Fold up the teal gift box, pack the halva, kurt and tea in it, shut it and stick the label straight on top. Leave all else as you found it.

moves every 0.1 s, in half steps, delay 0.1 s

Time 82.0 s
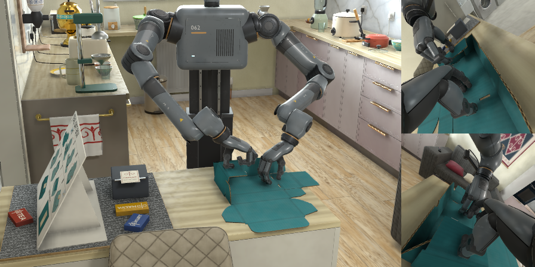C519 R534678669506600500600494506026t519518607i527577609m506544575r487540567e445590705 L563691681502600494591500541038t517481624i526426625m506427624r485427621e620620767

R500508487502500499500 Li501488501
hold
R497510497t497498501 Li500495500
Li500497500
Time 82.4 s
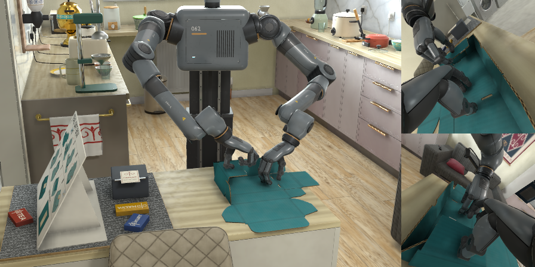C519 R535677668505600500600495506029t518515608i527577609m506544575r487540567e446589705 L564691680501600495591501541040t517480624i527419626m506427624r485427621e620620768

L497510497500500497500i500499499
Rt498499501 Li500501499
R495508494 Li500502499
R482492494502498486500 L503508497i500503500
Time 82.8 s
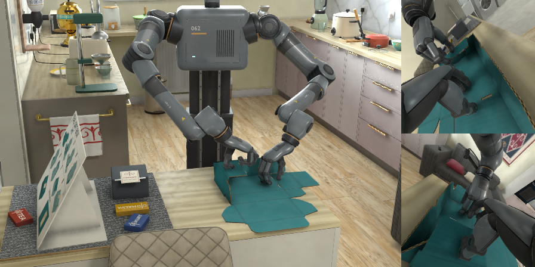C519 R535677668505600500600495506028t517516608i527577609m506544575r487540567e445589705 L563691679501600494591501541040t517480624i526421625m506427624r485427621e620620767

R468472495503498475500t498499501 Li500504500
R458458495502498478500 Li500505500
R457454494500498484500 L502506499i499506500
R463454489499500498500t501500500 L506496501i499506499
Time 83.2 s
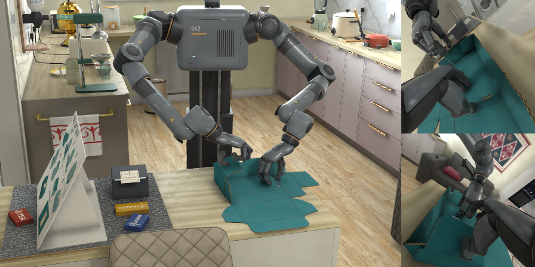C519 R528670667518598501598482507029t515515609i527577609m506544575r487540567e432590709 L563691679501600495591501541039t517480624i526422625m506427624r485427621e620620767

R467458485496500514500 L510480502i499506499
R472460484492500525500t502501499 L509446508499494498500
R472464484491500530500 L511418520497488497500i500500501
R480474491495500519500 L514428533494478499500i500499500
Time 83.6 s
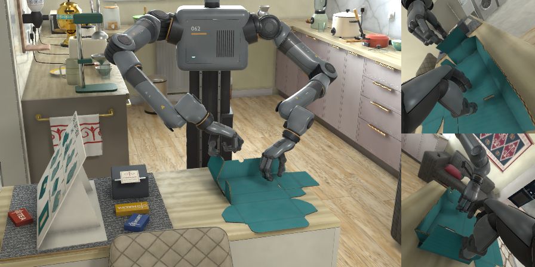C519 R521661664507600496599494508028t517516608i527577609m506544575r487540567e431575706 L565683680503600494590500544036t517480624i526428624m506427624r485427621e625615771

R490490498498500507500 L515452541491470505500i500499500
L516472546489466506500
L517480543489464506500
L515486541488464507500
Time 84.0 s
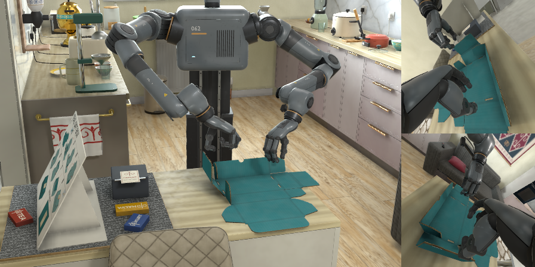C519 R518659663501600495600500508028t517516608i527577609m506544575r487540567e432572706 L569672689503599488577506563036t517480624i526427624m506427624r485427621e628613789

R500500500 L515488541487466506500
L517488543487466506500
L517486543489466506500
L513492528493478503500
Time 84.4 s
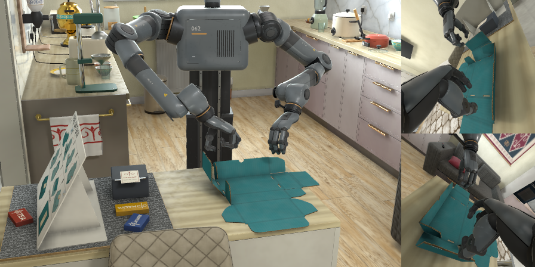C519 R518659663501600495600500508028t517516608i527577609m506544575r487540567e432572706 L572669698502598479557516580036t517480624i526427624m506427624r485427621e620617810

hold
R502502499 L500504500500498500500
hold
L500502500
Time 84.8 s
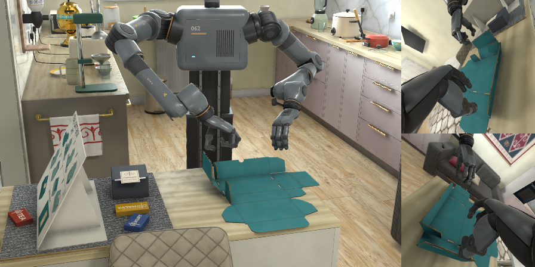C519 R518659663501600495600500508028t517516608i527577609m506544575r487540567e432572706 L573668700502597477551519584036t517480624i526427624m506427624r485427621e617618814

hold
hold
hold
R500498503 L500500500
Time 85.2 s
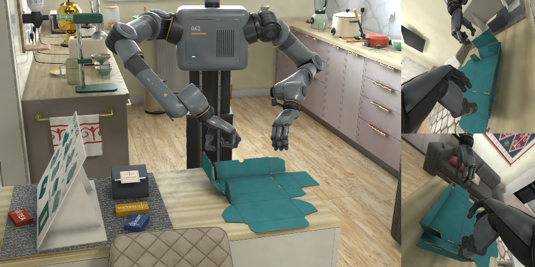C519 R518659664501600495600500508028t517516608i527577609m506544575r487540567e432572706 L573668700502597477551519584036t517480624i526427624m506427624r485427621e617618814

R499498506
hold
hold
R500498500
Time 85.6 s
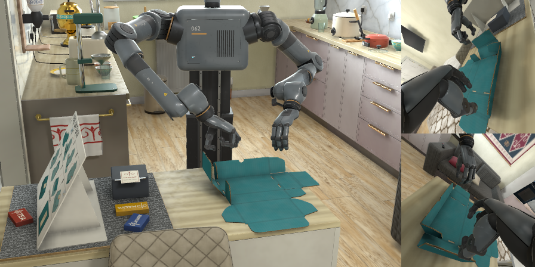C519 R518659664501600495600500508028t517516608i527577609m506544575r487540567e431572706 L573668700502597477551519584036t517480624i526427624m506427624r485427621e617618814

hold
R500500500i500500501
Rt500498505i500504507m500500507
Rt500490512i501514514m500506525
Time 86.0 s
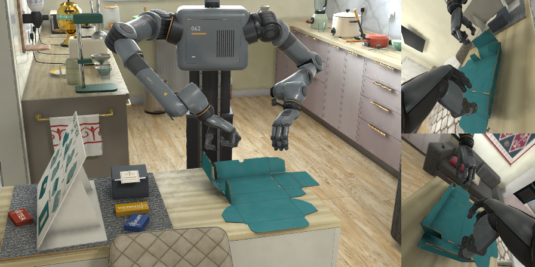C519 R518658664501600495600500508030t517515610i527579613m506544579r487540567e431572706 L573668700502597477551519584036t517480624i526427624m506427624r485427621e617618814

Rt500479515i502524514m500530544
Rt500475509i502523507m500552541
Rm500552524
Ri501505499m500537506
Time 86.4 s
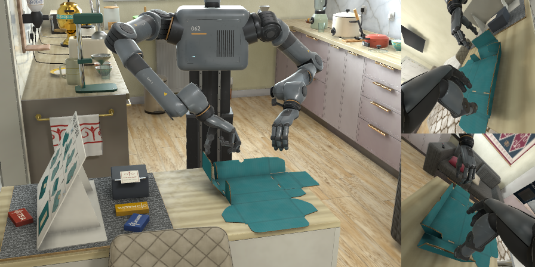C519 R518658664501600495600500508094t517490622i529605624m506595625r487540567e431572706 L573668700502597477551519584036t517480624i526427624m506427624r485427621e617618814

Rt500496499m500518500
hold
Rm500503500
hold
Lt500502500i500497501m500501499
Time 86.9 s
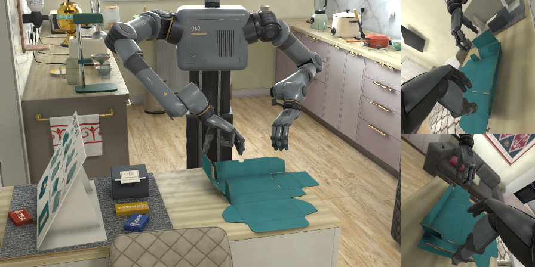C519 R518658664501600495600500508096t517487622i529606623m506607624r487540567e431572706 L573668700502597477551519584036t517480624i526427625m506427624r485427621e617618814

Lt500510501i501488502m500513492r501508496
Lt500521501i502477501m500526474r502526482
Lt500527499i502474499m500527463r502533461
Lt500524497i502479497m500514464r501523454
Lm500503478r500508465
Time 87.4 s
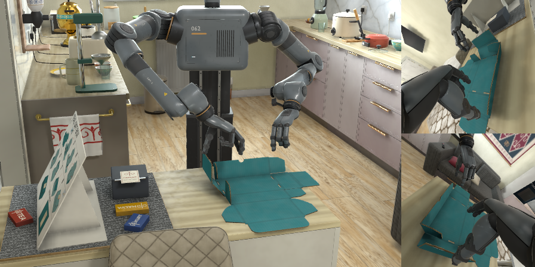C519 R518658664501600495600500508096t517487622i529606623m506607624r487540567e431572706 L573668700502597477551519584058t517503624i528401626m506455593r487457593e617618814

Lm500502490
Lm500501494r500500494
Lr500500498
hold
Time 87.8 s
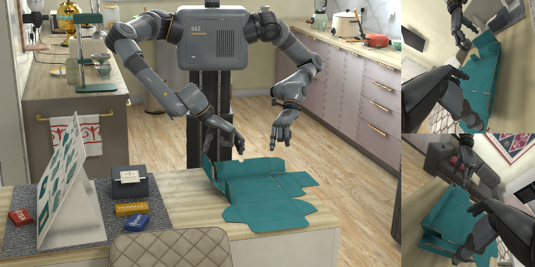C519 R518658664501600495600500508096t517487622i529606623m506607624r487540567e431572706 L573668700502597477551519584070t517513622i529396624m506456575r487460567e617618814

hold
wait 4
R511506504500498500500t500512502i499495501m500494500 L498504501500498500500t500488502i499505501
R522512505500496500500t500518502i499489501m500489500 L497508503500496500500t500483501i499511501
R528516506500494500500t500517501i499489501m500488500 L497508503500496500500t500483496i499510500
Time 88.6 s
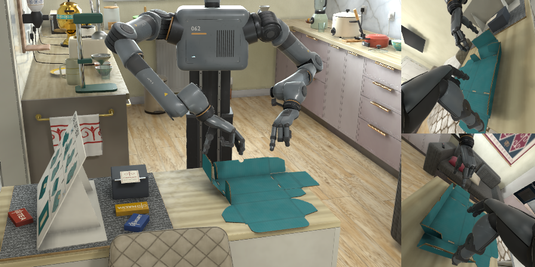C519 R521660665501600495600500509088t517496623i528600625m506601624r487540567e433573706 L573669701502597477550518585058t517503623i528402626m506456575r487460567e616619814

R528516506500494500500t500513500i499488500m500488500 L497508503500496500500t500487491i499508499
R526516507500494500500t500512500i499488500m500488500 L497508503500494500500t501488485i500507493
R525514508500494500500t500510500i499489500m500488500 L497508503t500492489i499511487
R519518505500496500500t500508500i499489500m500488500 L495508504500496500500t500496494i499512485
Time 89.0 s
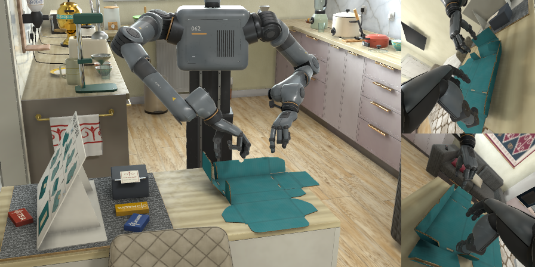C519 R527663666501600495599500514057t517513624i527585625m506586625r487540567e438576704 L572671701503597477547519586034t517486610i527416620m506456575r487460567e613621816

R514524504498496501500t500506500i500499500m500499500 L497508503500494500500t500498500i500505497
R510528502t501518497i500494499m500495499r500500498 L497508503t501489497i500509501m500500498r500500498
R507528502t500501500i500496500m500496500r500499500 L497508503498496501500t500501500i500500499m500501500r500500499
R504530502t501508499i499492499m500492499r500500499 L497508503498494501500t500494499i499507495m500500499r500500498
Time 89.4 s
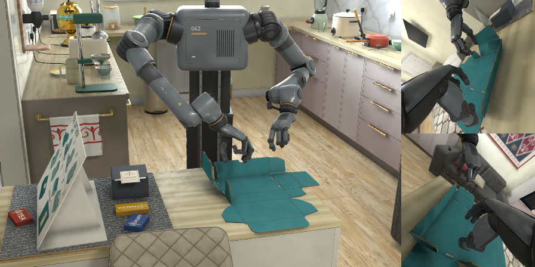C519 R529669667500600494599501516037t517525622i526578624m506579624r487540566e442580704 L572672702504597477544519588022t518480608i526426614m506456574r487460566e609623817

R505530503500498500500t499491501i500499500m500498500r500500501 L497508503500494500500t500505500i501494498m500500501r500500501
R506528501 L497508503500496500500t500500499i500497500
R504528499m500501501 L497508503500496500500t500504499i500497498
R504528502 L497508503500496500500
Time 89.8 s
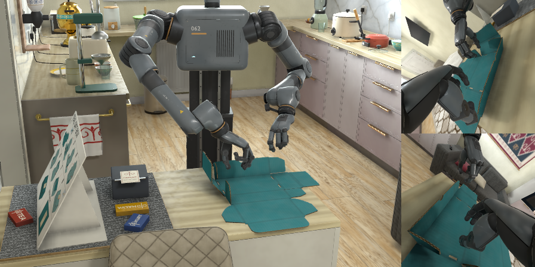C519 R530676667500600495599501517043t516518623i526577624m506577624r487540567e444585704 L571674702504597477540519589027t517483608i527422611m506456575r487460567e606625819

R501526502 L497510503500496500500
R498524501 L497508503500494500500
R499524498 L495508504
R500526500 L496504501500498500500
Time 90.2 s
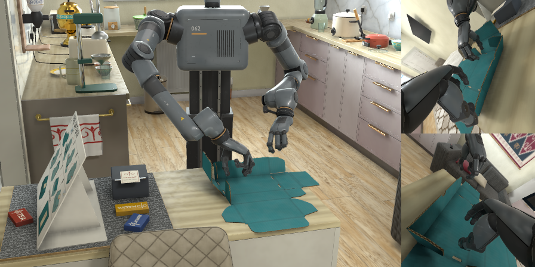C519 R530682667500600495599501517044t516517623i526577624m506577625r487540567e446590705 L570676703505597477537519591028t517484608i527423609m506456575r487460567e602627820

R500526500
R501534502
R500542500
R501546502
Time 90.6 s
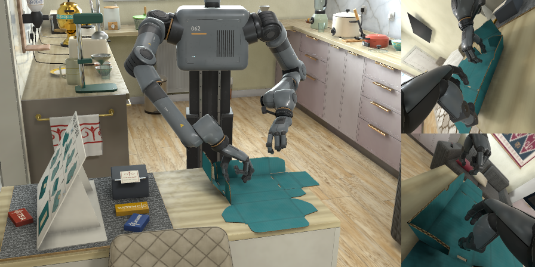C519 R530689667500600495599501517044t516517623i526577624m506577625r487540567e448596707 L570676703505597477537519591028t517484608i527423609m506456575r487460567e602627820

R500544500
R497540500i500502501
Rm500501500
Rt501503501i500503502
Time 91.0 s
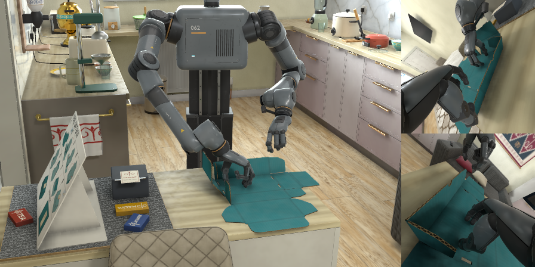C519 R531690667501600494599500516044t516514623i526574623m506576624r487540567e451598708 L570676704505597477537520591028t517484608i527423609m506456575r487460567e602627820

Ri500505502
Rt502505501m500502500
Rt502506500i501507502m500501500 L502502493
Ri501507502 L502504490
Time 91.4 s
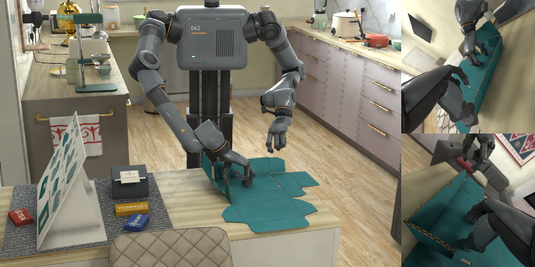C519 R531690667501600495599500517045t516514624i526574624m506578624r487540567e451598707 L570676704505597477537520591028t517484608i527423609m506456575r487460567e602627820

Rt502506500i501508502m500499500 L504504486
L506504485
Rt502506500i501509501 L506504488
Rt502506500
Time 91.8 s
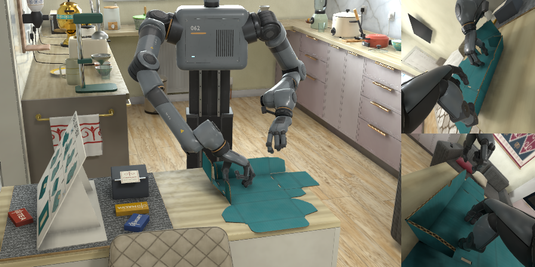C519 R531690667501600495599500517044t516515624i526574625m506577624r487540567e450598708 L570676703505597477537520591028t517484608i527423609m506456575r487460567e602628819

Rt502506500i501509501
Rt502506500i501509501
Ri501509501 L502510490
R497538500t502506500i501510501 L503530485
R497536500 L505550481
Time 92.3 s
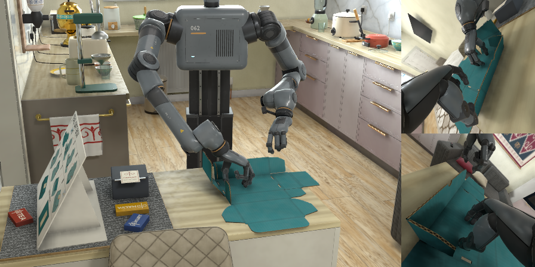C519 R531690667501600495599500517043t517517624i526576624m506577624r487540567e450598707 L570679702505597477537519591028t517484608i527423609m506456575r487460567e602628818

L505556478
L504552476500504500500
L506532467502514499500
L508510455502526496500
